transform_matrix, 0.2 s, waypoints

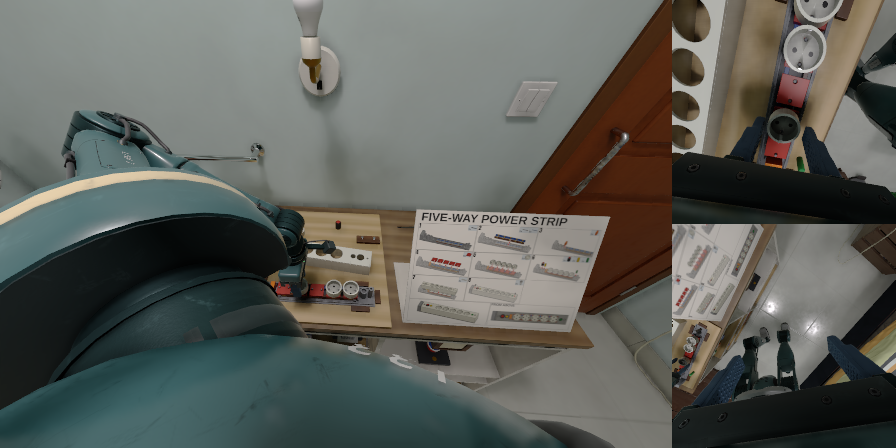R 367 -196 437, 0 0 -100, 0 -100 0, 110. L 228 359 68, 0 0 -100, -72 -69 0, 51. Base. Head 47 45. Camera 85 60 601, 48 52 -70, 73 -68 0
right matrix: 1.000 0.000 0.000 0.367 0.000 -1.000 0.000 -0.196 0.000 0.000 -1.000 0.437; gripper: 0.110
left matrix: 0.692 -0.722 0.004 0.228 -0.722 -0.692 -0.001 0.359 0.003 -0.003 -1.000 0.068; gripper: 0.051
base: 0.000 0.000 0.000
head: 0.824 0.778

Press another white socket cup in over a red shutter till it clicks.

right matrix: 1.000 0.000 0.000 0.368 0.000 -1.000 0.000 -0.196 0.000 0.000 -1.000 0.438
left matrix: 0.697 -0.717 0.001 0.228 -0.717 -0.697 0.004 0.359 -0.002 -0.004 -1.000 0.075
